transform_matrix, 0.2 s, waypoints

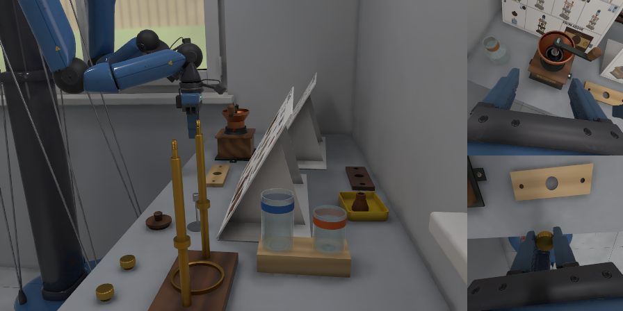R 442 -48 133, 0 -1 -100, 16 -99 1, 27. L 407 155 242, 66 23 -71, 25 -96 -8, 78. Base. Camera 774 -1148 397, -18 94 -28, 98 18 -3
right matrix: 0.987 0.161 0.001 0.442 0.161 -0.987 -0.006 -0.048 0.000 0.006 -1.000 0.133; gripper: 0.027
left matrix: 0.705 0.254 0.662 0.407 0.129 -0.964 0.232 0.155 0.698 -0.078 -0.712 0.242; gripper: 0.078
base: 0.000 0.000 0.000

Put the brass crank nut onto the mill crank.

right matrix: 0.975 0.221 0.001 0.451 0.221 -0.975 -0.006 -0.010 0.000 0.006 -1.000 0.168; gripper: 0.000
left matrix: 0.694 0.321 0.645 0.378 0.172 -0.943 0.284 0.193 0.700 -0.086 -0.709 0.250; gripper: 0.094
